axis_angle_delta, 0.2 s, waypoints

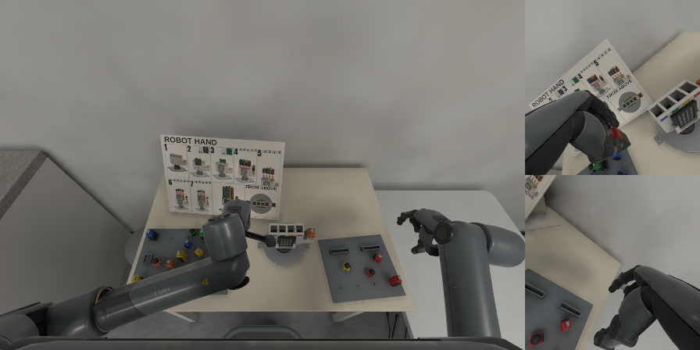R 390 -420 173, -1 1 -100, 100 -1 -1, 46, tips 17 4 124, 27 89 125, 6 44 74, -13 40 66. L 407 54 194, 1 0 -100, -100 1 -1, 17, tips 17 -31 123, 25 -65 124, 6 -64 124, -14 -42 56. Base. Head 0 53. Camera 125 0 801, 61 0 -79, 0 -100 0

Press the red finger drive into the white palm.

right position: 0.0 0.0 0.0; rotation: 0.99 -0.06 0.16 0.1; gripper: 4.6; thumb: 0.0 -0.1 0.0; index: 0.0 0.0 0.0; middle: 0.0 0.0 0.0; ring: 0.0 0.0 0.0
left position: 0.6 -6.2 1.2; rotation: 0.01 0.03 -1.00 0.5; gripper: 0.2; thumb: 0.1 -1.0 -0.3; index: 0.0 0.6 -0.1; middle: 0.0 0.4 -0.2; ring: 0.0 0.0 0.0
base: 0.0 0.0 0.0
